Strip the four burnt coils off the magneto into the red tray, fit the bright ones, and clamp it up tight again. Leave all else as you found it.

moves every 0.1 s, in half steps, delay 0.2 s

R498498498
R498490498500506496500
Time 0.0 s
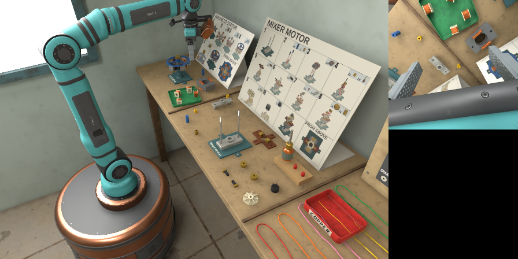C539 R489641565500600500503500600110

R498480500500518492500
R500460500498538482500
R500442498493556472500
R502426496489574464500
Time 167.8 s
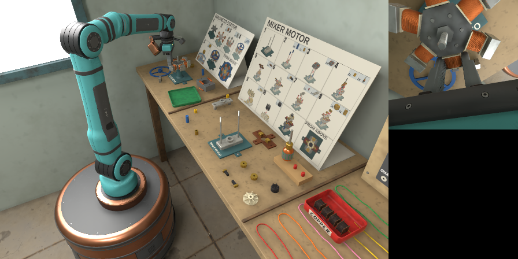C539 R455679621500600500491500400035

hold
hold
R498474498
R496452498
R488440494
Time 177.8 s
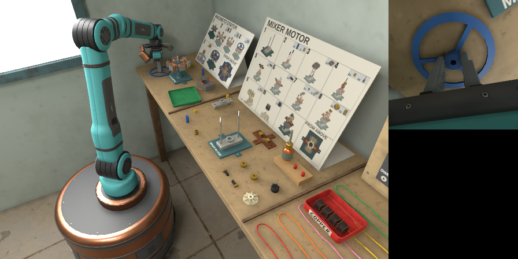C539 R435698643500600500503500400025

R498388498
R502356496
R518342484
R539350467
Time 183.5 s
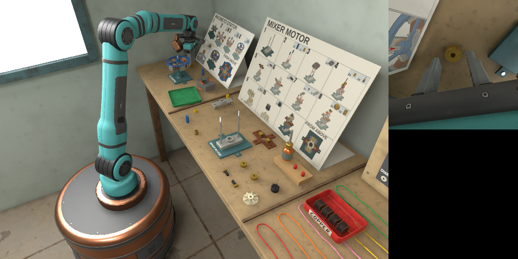C539 R483692651500600500465500406042

R498524498
R498512498
hold
hold
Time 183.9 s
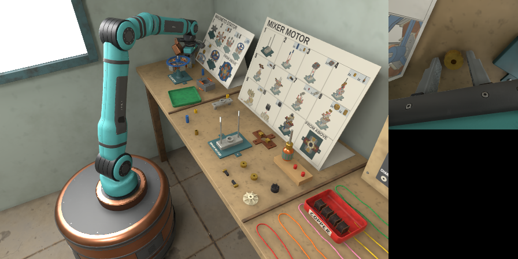C539 R483699651500600500465500406042

R498498498500500500460
R498498498500500500460
R498498498500500500470
hold
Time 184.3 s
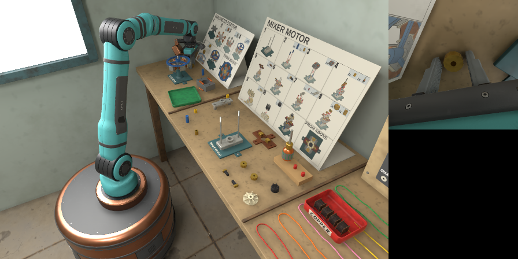C539 R483699651500600500465500406030

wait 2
R498470498
R498438498500498500500
R494390492500492500500
R488360480500482500500
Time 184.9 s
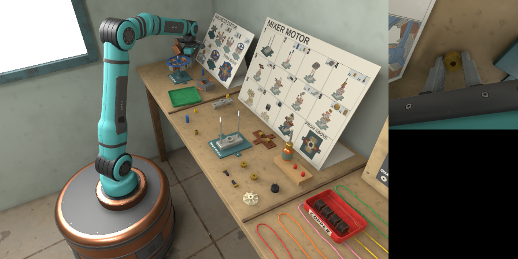C539 R483698651500600500465500406027

R473350453500458500500
R458362427500432498500
R443388397500402498500
R433414380500386500500
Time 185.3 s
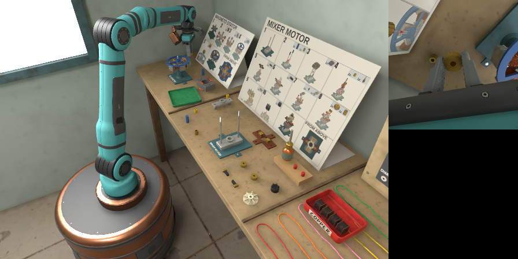C539 R481676647500600500479500402027

R433444380498386500500
R441468393498398500500
R458496425498426500500
R473514453498452500500
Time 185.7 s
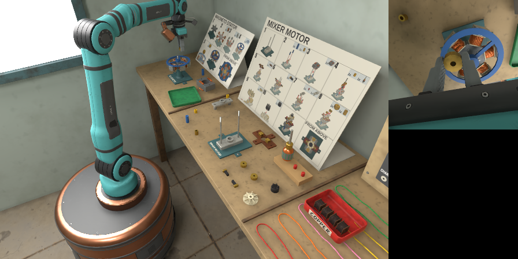C539 R470662628500600501542501409027

R487518476
hold
R496500496500498500500
R498498498
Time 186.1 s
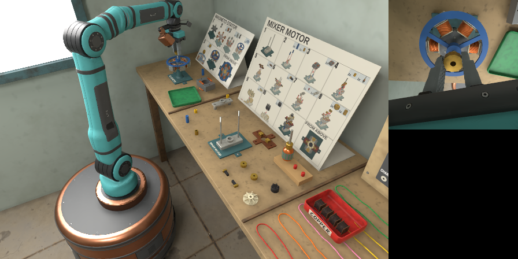C539 R466663620500600500566500425027

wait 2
R498500498
R498504498
R498508498
R498510498
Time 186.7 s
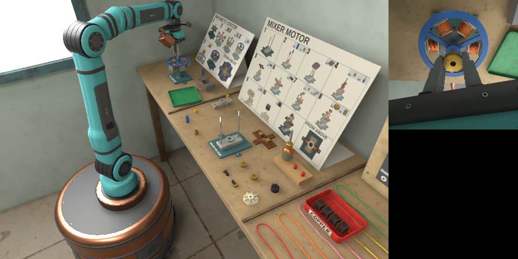C539 R466664620500600500566500425027

R498512498
R498512498
R498512498
R498510498
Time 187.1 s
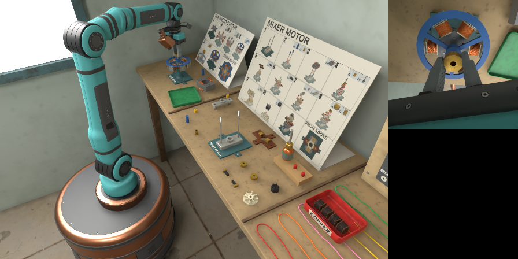C539 R466666620500600500566500425027

R498506498
R498502498
hold
hold
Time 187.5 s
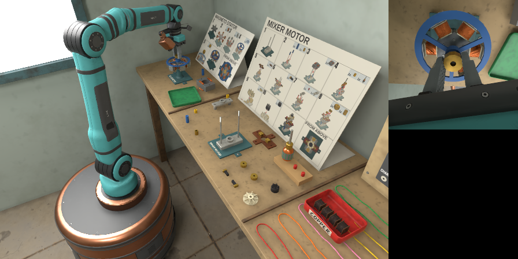C539 R466668620500600500566500425027

R498500498500532500500
R498500498500564500500
R498500498500602500500
R498500498500620500500
R498500498500632500500
R498500498500636500500
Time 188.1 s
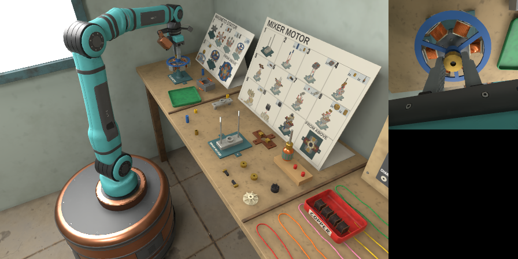C539 R466668620500600500541500409027

R498500498500638500500
R498500498500638500500
R498500498500638500500
R498500498500638500500
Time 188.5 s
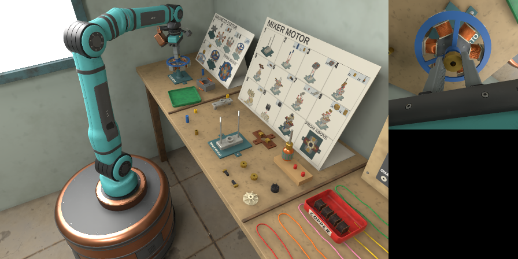C539 R466668620500600500465500406027

R498500498500638500500
R498500498500636500500
R498500498500636500500
R498500498500636500500
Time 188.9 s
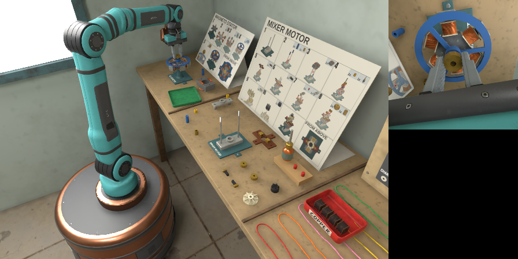C539 R466668620500600500408500461027

R498500498500638500500
R498500498500638500500
R498500498500638500500
R498500498500638500500
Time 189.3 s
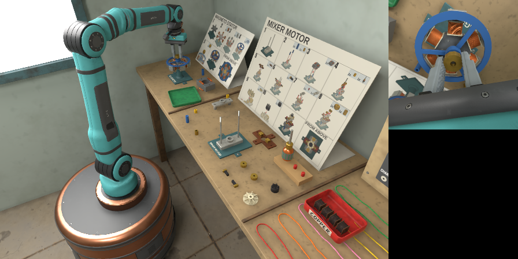C539 R466668620500600500408500539027

R498500498500638500500
R498500498500638500500
R498500498500636500500
R498500498500636500500
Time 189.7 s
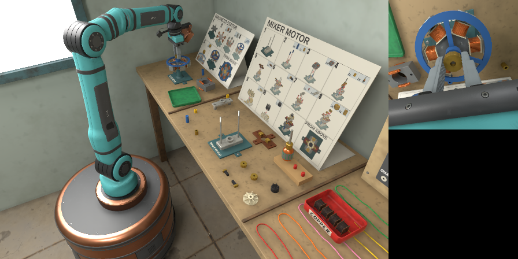C539 R466668620500600500465500594027

R498500498500638500500
R498500498500638500500
R498500498500638500500
R498500498500636500500
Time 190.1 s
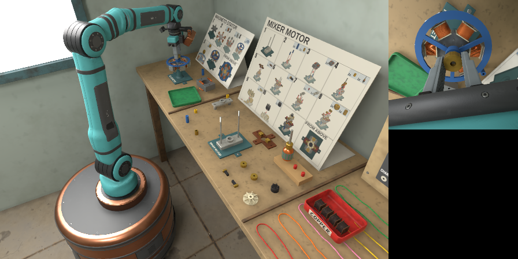C539 R466668620500600500544500590027

R498500498500636500500
R498500500500626500500
R498500500500612500500
R498500500500580500500
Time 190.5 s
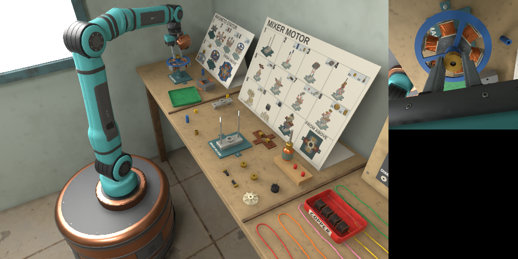C539 R466668619500600500595500531027

R498500500502548500511
R498500500502522500500
hold
hold
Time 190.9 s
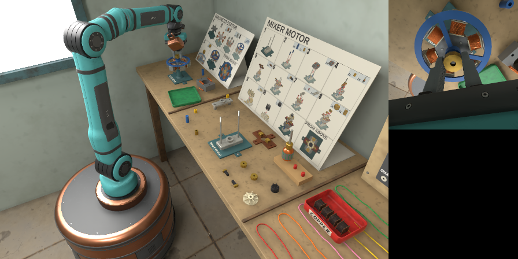C539 R466668619500600500598500478028

R498496496500498500500
R498496496500474500500
R498498498500442500500
R498498498500406500500
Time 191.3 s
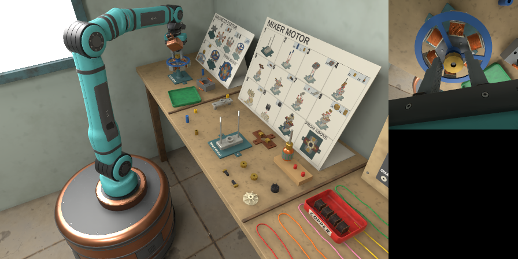C539 R466669620500600500597500475038

R498498498500382500500
R498496498500370500500
R498496498500366500500
R498496498500364498500
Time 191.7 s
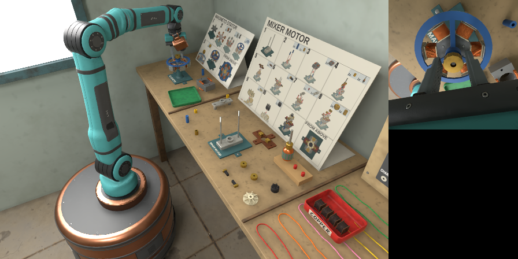C539 R466669620500600500598500520038

R498498498500364498500
R498498498502364500500
R498498498500364500500
R498496498500364500500
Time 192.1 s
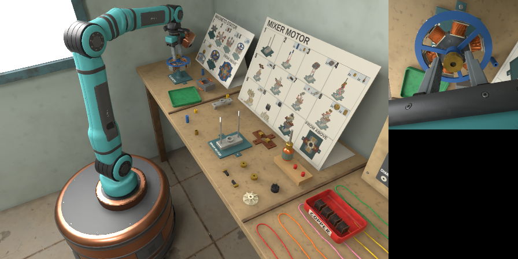C539 R466669620500600500554500584038

R498496498500364500500
R498496498502364500500
R500498498502366500500
R498498498502366500500
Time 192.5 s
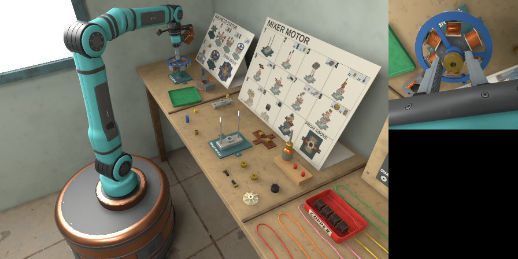C539 R466669620500600499476501597038

R498496498500366500500
R498496498500364500500
R498496498500364500500
R498498498500364500500
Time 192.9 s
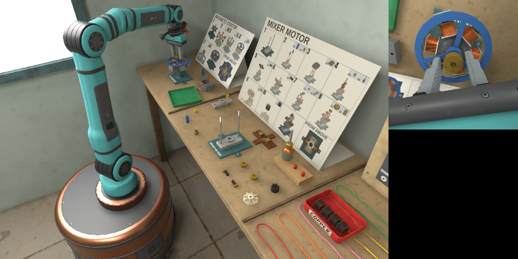C539 R466669620500600500414500551038

R498498498500364500500
R498498498500364500500
R498496498500364500500
R498496498500364500500
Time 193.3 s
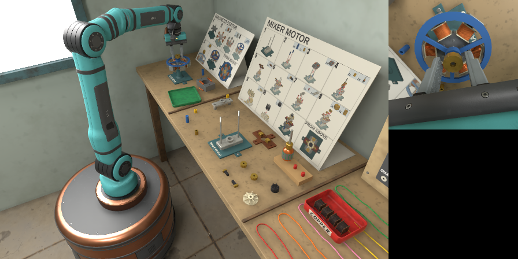C539 R466669620500600500404500473038

R498496500500364500500
R498498500500364500500
R500498498500366500500
R498498498500372500500
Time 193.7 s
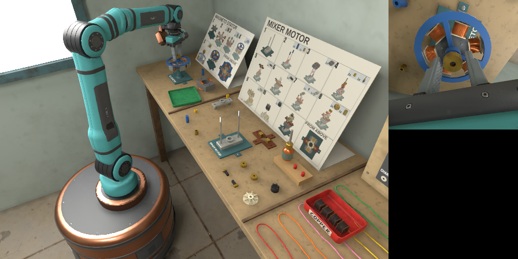C539 R466668620500600500453500412038

R498496498500384500500
R498496498500412500500
R498496498500446500462
R498498498500474500500
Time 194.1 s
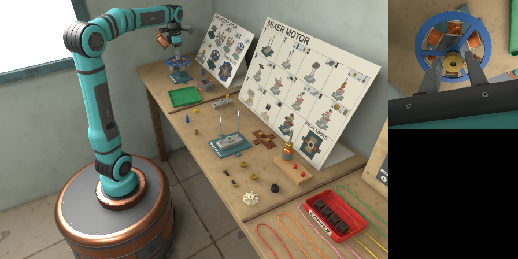C539 R466669620500600500528500404038

hold
hold
hold
hold
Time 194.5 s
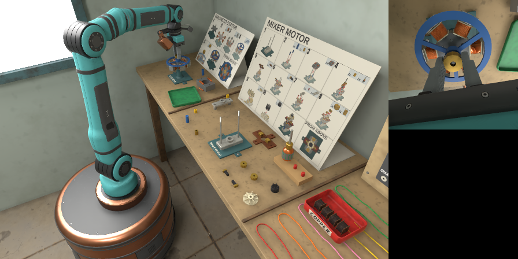C539 R466668620500600500551500414027

R498498498500534498500
R498498498500568500500
R498498498500604500500
R498498498500620500500
R498498498500630500500
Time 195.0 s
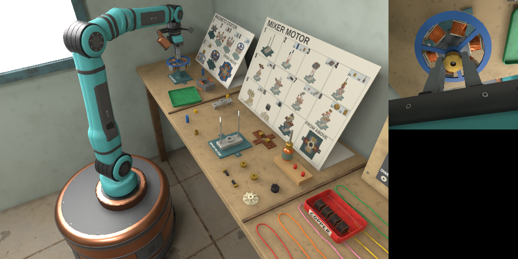C539 R466668620500600500529500404027

R498498498500634500500
R498498498500636500500
R498498498500636500500
R498498498500636500500
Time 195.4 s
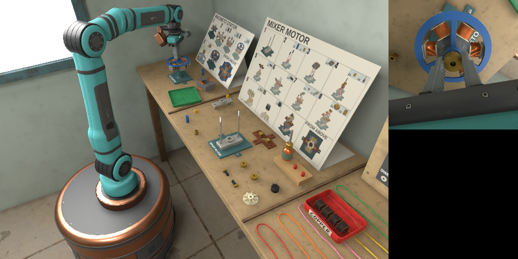C539 R466668620500600500455500411027

R498498498500636500500
R498498498500636500500
R498498498500636500500
R498498498500636500500
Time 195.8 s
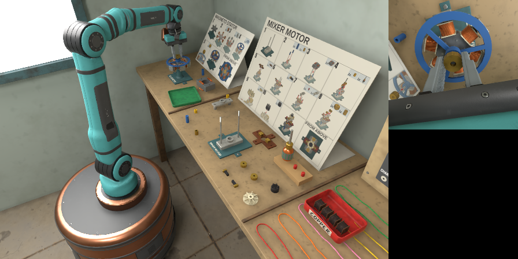C539 R466668620500600500404500471027

R498498498500636500500
R498498498500636500500
R498498498500636500500
R498498498500636500500
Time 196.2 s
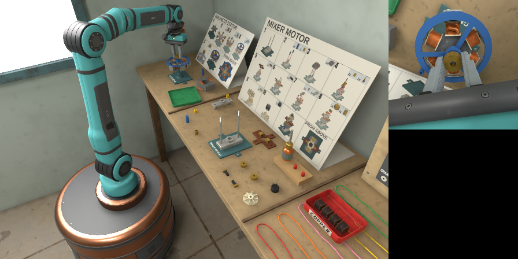C539 R466669620500600500413500549027

R498498498500636500500
R498498498500636500500
R498498498500636500500
R498498498500636500500
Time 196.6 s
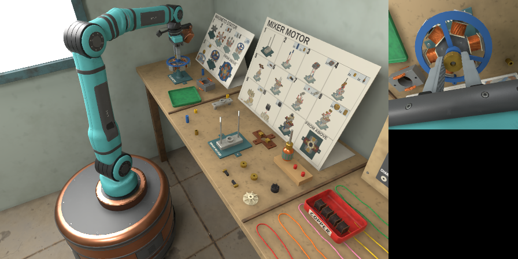C539 R466669620500600500475500597027

R498498498502634500500
R498498498502634500500
R498498498500636500500
R498498498500636500500
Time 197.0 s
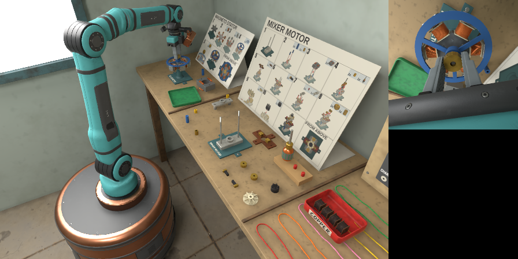C539 R466669620500600500552500585027

R498498498500636500500
R498498498500626500500
R498498498500612500500
R498498498500580500500
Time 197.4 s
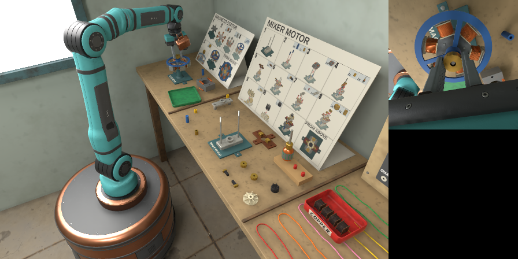C539 R466669620500600500598500522027

R498498498500548500511
R498498498500522500500
R498498498500506500500
R498498498500476498500
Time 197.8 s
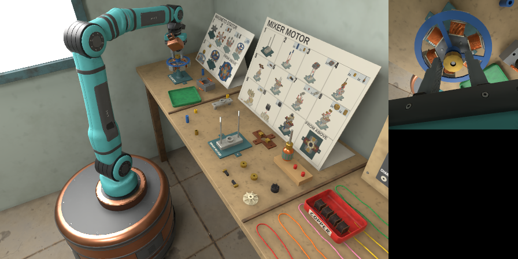C539 R466669620500600500597500476038

R498498498500440498500
R498498498500404500500
R498496500500382500500
R498496500500370500500
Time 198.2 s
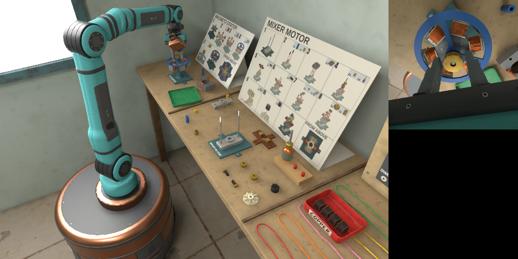C539 R466669619500600500600500494038

R498496498502366500500
R498498498500364500500
R498498498500364500500
R498498498500364500500
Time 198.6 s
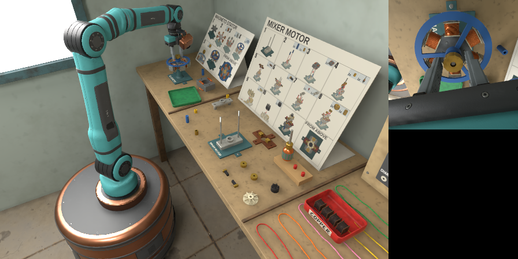C539 R466669620500600500577500564038

R498496498502364500500
R498496498502366500500
R498496498502366500500
R498498498500366500500
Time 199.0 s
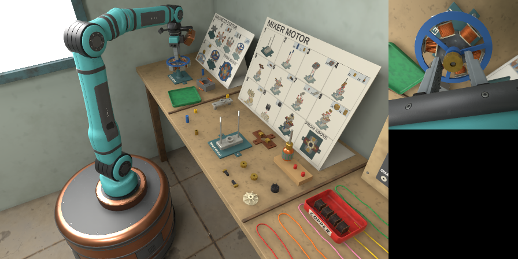C539 R466669620500600500506500600038

R498498498500364500500
R498498498500364500500
R498498498502364500500
R498498498502364500500
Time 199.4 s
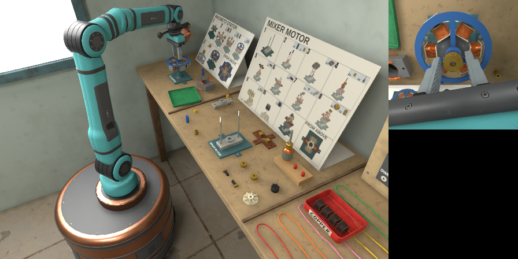C539 R466669620500600500433500574038

R498496498500364500500
R498496498500364500500
R500496498500364500500
R500498498500364500500
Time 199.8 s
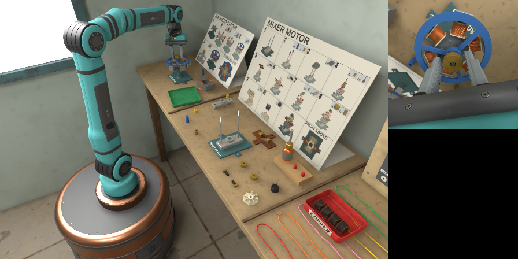C539 R466669620500600500400500502038

R498498498500366500500
R498498498500366500500
R498498498500364500500
R498498498500364500500
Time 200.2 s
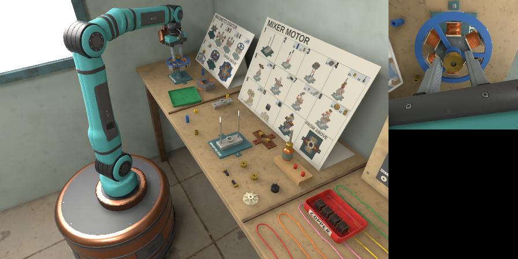C539 R466669620500600500429500430038

R498498498500364500500
R498496498500372500500
R498496498500384500500
R498496498500412500500
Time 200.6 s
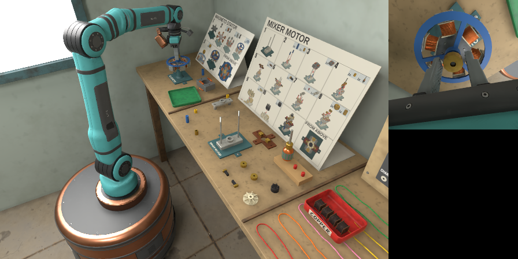C539 R466669620500600500501500400038

R498498498500446500462
R498498498500474500500
hold
hold
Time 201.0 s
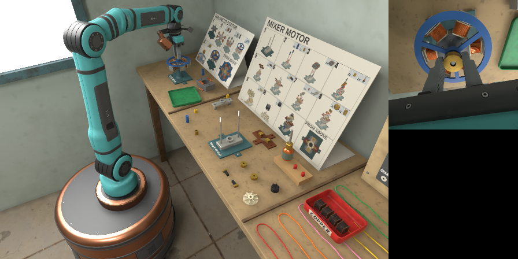C539 R466669620500600500549500413027

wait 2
R498498498500534500500
R498498498500568500500
R498498498500604500500
R498498498500620500500
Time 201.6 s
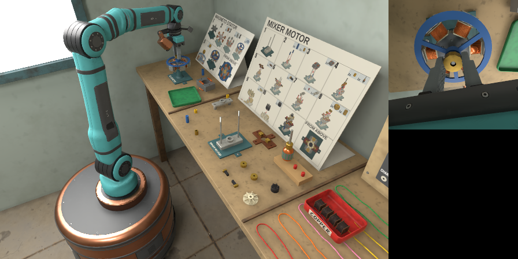C539 R466669620500600500548500412027

R498498498500630500500
R498498498500634500500
R498498498500636500500
R498498498500636500500
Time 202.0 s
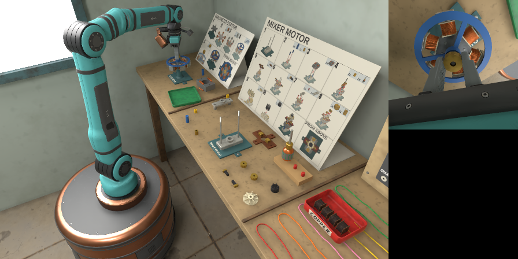C539 R466669620500600500484500401027

R498498498500636500500
R498498498500636500500
R498498498500636500500
R498498498500636500500
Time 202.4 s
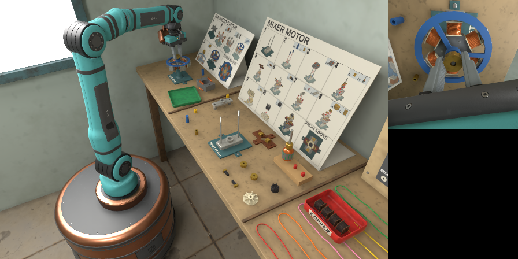C539 R466669620500600500418500443027

R498498498500636500500
R498498498500636500500
R498498498500636500500
R498498498500636500500
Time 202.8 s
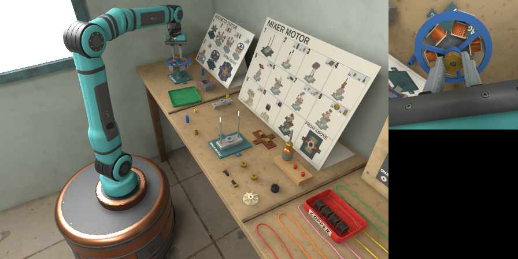C539 R466669620500600500402500521027

R498498498500636500500
R498498498500636500500
R498498498500634500500
R498498498500634500500
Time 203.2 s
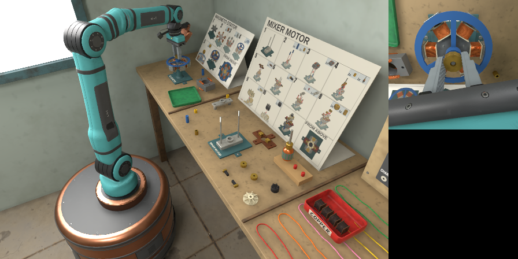C539 R466669620500600500447500585027

R498498498502636500500
R498498498502636500500
R498498498502636500500
R498498498500636500500
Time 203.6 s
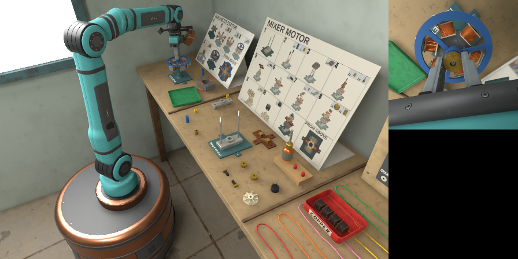C539 R466669620500600500524500597027

R498498498500636500500
R498498498500634500500
R498498498500626500500
R498498498500612500500
